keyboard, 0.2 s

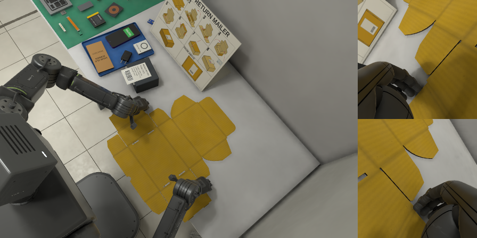R 198 1167 154, 1 98 -21, 79 12 60, 53, tips 13 6 105, 18 71 105, 3 73 105, -10 73 102, -23 74 91. L -57 1167 485, -20 98 6, -79 -12 -60, 53, tips 13 -6 105, 18 -72 105, 3 -73 105, -10 -73 102, -23 -74 91. Base. Camera 1934, 10 93 36, 99 -11 0

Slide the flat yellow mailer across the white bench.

R> x1 L> x1
